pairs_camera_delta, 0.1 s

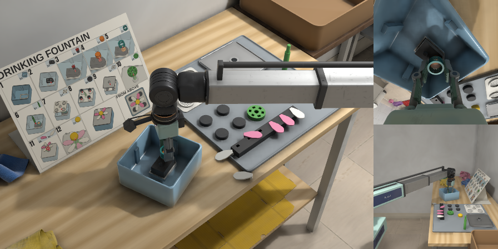R -54 68 1372, 0 69 73, -28 -70 66, 34. Base. Camera 1109, 0 -69 -72

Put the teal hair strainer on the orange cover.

position x=+0 y=+5 z=+5 grip=-10 | base forward=+0 left=+0 turn_left=+0.0
